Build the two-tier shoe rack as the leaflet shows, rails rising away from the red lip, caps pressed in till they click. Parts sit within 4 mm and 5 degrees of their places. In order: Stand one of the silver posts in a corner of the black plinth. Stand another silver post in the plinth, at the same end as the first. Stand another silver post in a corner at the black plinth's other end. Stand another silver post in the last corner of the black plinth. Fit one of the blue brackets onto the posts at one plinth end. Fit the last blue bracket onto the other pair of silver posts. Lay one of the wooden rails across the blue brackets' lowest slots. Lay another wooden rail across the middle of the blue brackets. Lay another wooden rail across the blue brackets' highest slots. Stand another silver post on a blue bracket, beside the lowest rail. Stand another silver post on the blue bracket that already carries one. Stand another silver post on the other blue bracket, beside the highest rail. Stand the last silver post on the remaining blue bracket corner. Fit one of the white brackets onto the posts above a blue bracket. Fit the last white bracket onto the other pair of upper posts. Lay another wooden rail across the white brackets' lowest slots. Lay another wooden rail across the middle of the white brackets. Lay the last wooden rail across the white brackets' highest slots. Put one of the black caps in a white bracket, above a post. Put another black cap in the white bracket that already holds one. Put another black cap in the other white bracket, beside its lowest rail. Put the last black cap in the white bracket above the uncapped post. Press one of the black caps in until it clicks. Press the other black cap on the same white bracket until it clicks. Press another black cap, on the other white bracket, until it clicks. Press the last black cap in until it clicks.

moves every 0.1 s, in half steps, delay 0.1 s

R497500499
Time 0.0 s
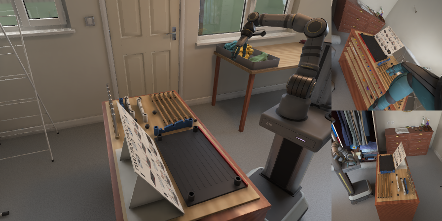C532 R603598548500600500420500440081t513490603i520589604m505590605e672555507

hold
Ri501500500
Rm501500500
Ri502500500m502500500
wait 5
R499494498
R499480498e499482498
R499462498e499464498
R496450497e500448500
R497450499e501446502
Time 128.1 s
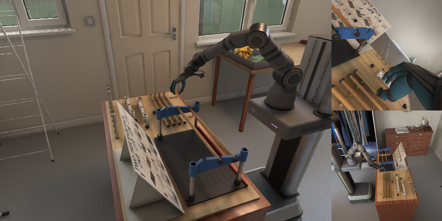C532 R512638519485599495407484468023t513521605i520557605m505557605e599557492

R482574621500504500500
R482580609
R486582585
R491572558500502500500
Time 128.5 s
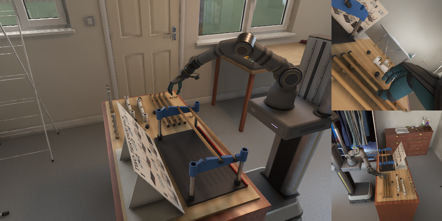C532 R509649538486599495406485470023t513521605i520557605m505557605e590569502

R496556533
R499540516
R498522505501502502500
hold
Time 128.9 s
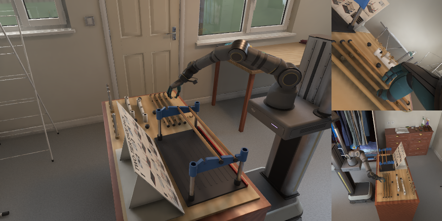C532 R508658544486599495406485470023t513521605i520557605m505557605e587578508

hold
R500500500
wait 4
R501498497
hold
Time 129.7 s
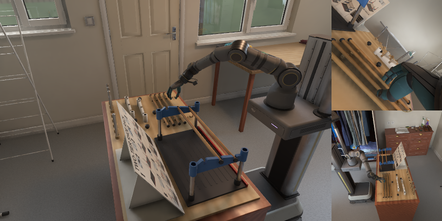C532 R508659544485599495406484471023t513521605i520557605m505557605e587579509

hold
hold
R500500500
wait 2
R498528496t500503500i500499500m500499500
R499554494t500507498i500497499m500497499
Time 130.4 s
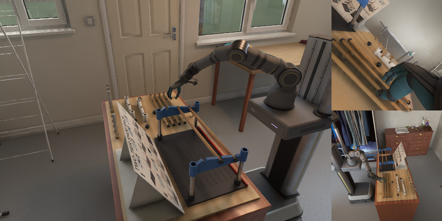C532 R508659544485599495406484471023t513521605i520557605m505557605e587578509

R499574494t500502500i500499500m500499500
R500574496t500505499i500498500m500498500
R499560498t500499500i500501500m500500501
R500544500t500498500i501500500
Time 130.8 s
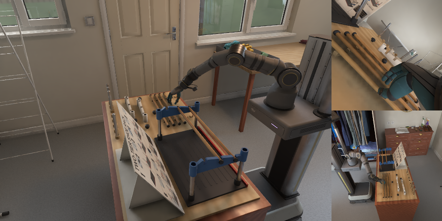C532 R508670543485599495406484471016t513526604i520555605m505555605e585584510

R500526500t500497501
hold
hold
hold
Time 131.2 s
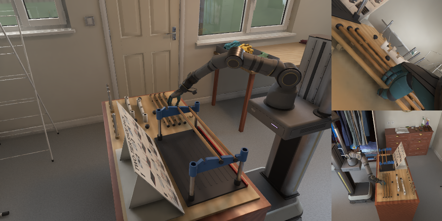C532 R508674543485599495406484471019t513523605i521555605m505556606e585587511

Rt500505500i498497500m498501499
Rt501512497i498494498
Ri498494498m499496500
Rt502511497i499494498m499494498
Rt502511496i499494498
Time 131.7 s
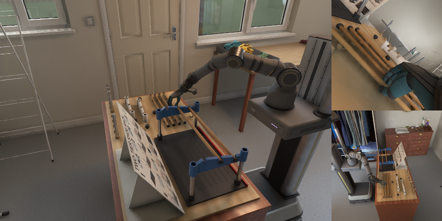C532 R508674543485599495406484471010t513530603i519551604m504554605e585587511

Rt501512496m500494498
Rm500494497
hold
hold
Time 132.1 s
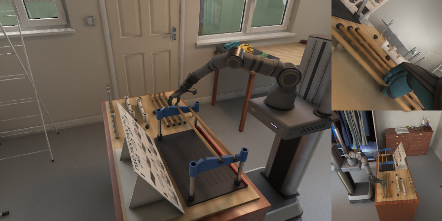C532 R508674543485599495406484471007t513531604i518550604m503550604e585587511

R500496500m501496498
R500492500
R500484500
R500476500
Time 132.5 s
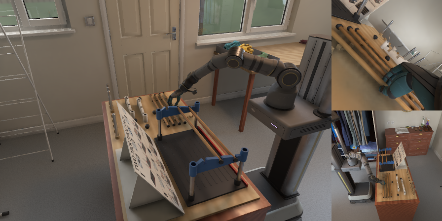C532 R508674543485599495406484471007t513531604i518550604m504551603e585587511

R500468500
R500456500
R500426500
R500394500499500503500
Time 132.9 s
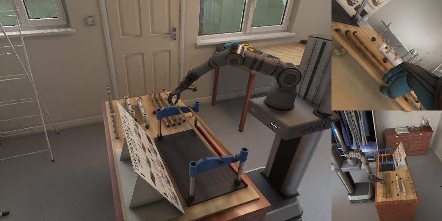C532 R508668543485599495406484471007t513531604i518550604m504550603e585584510

R502368499497500508500
R502364499495500513500
R503398501
hold
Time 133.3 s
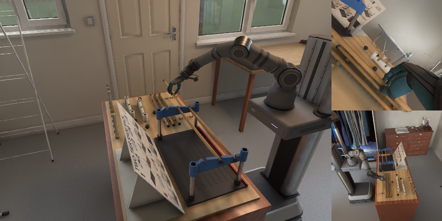C532 R508649543480598494406479471007t513531604i518550604m504550603e589574507

R500478500
hold
hold
hold
R502454499496498511500
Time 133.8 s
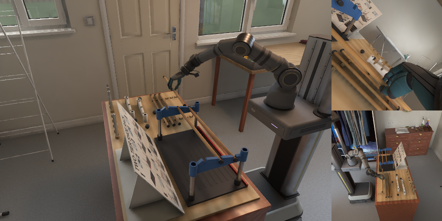C532 R508644543479598493407478471007t513531604i518550604m504550603e591570507

R504410498494498519500
R512372492491498527500
R522364482491500531500
R540378458489500532500
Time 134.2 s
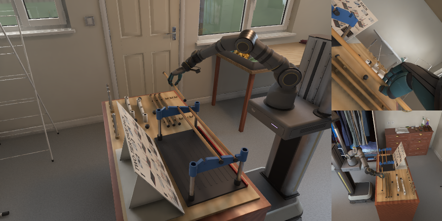C532 R508634543472595491409470471007t513531604i518550604m504550603e594565507

R557398434489500532500
R570424407489498532500
R575442389490498529500
R572460380491498527500
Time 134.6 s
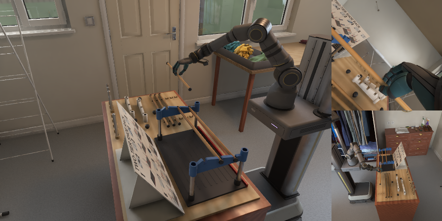C532 R515616535455588486416453474007t513531604i518550604m504550603e607552502

R567470373493498521500
R559480366494498514500
R553484363
R542490359
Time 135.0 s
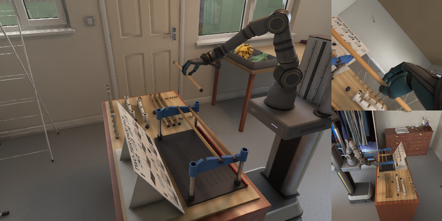C532 R526610515443581482423441475007t513531604i518550604m504550603e623542496

R534492356500498496500
R524496354502498490500
R514500352505498484500
R505504352507498479500
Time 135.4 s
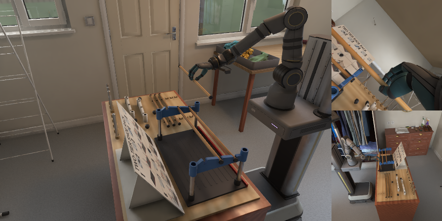C532 R532609493444581482423441475007t513531604i518550604m504550603e637539494

R496506352509498473500
R487508352510498471500
R480508356509500469500
R476510374509500473500
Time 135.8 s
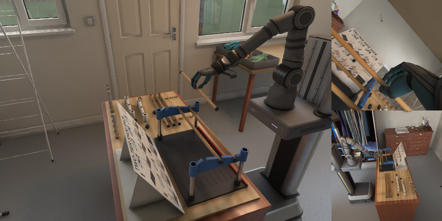C532 R532610470455588485417452472007t513531604i518550604m504550603e640538491

R475510396508500476500
R474510415506500481500e448510485
R471510418505500482500
R458512407505500479500
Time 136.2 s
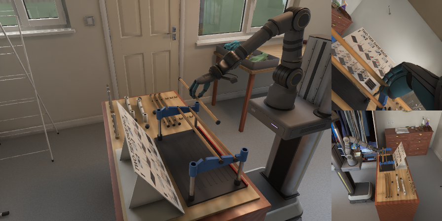C532 R529612451468594490411466470007t513531604i518550604m504550603e632540487

R448516390505498479500
R439524376505498479500
R434528381505498482500
R441530400
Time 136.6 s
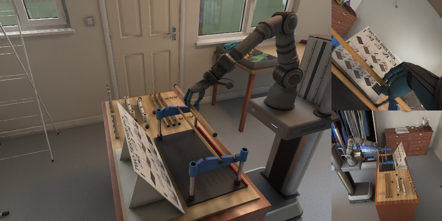C532 R522614436479597493408477469007t513531604i518550604m504550603e618544485

R450528426502500495500
R465524452
R478518473
hold
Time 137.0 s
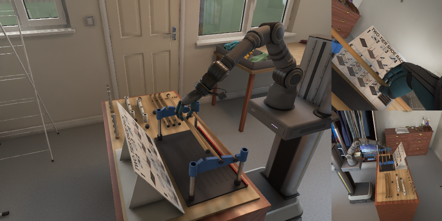C532 R514619422484599494407483469007t513531604i518550604m504550603e606553479

R496504496
hold
hold
hold
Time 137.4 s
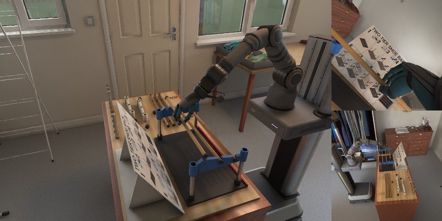C532 R512621420483598494407482469007t513531604i518550604m504550603e604554477

hold
hold
R499498503
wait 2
R501520506497498499500
R502542508495496498500
R503560510495494498500
R501560506
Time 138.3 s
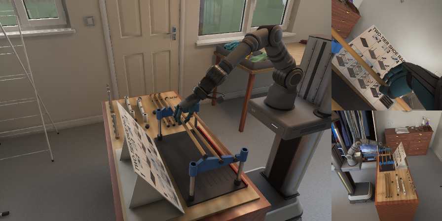C532 R513623421484598493407482468007t513531604i518550604m504550603e604555477

R502552504
R501540502
R501524502
R501512502499500498500
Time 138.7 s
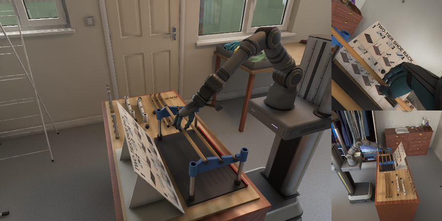C532 R513632421484598491407482466007t513531604i518550604m504550603e602556476

hold
hold
R498500501
hold
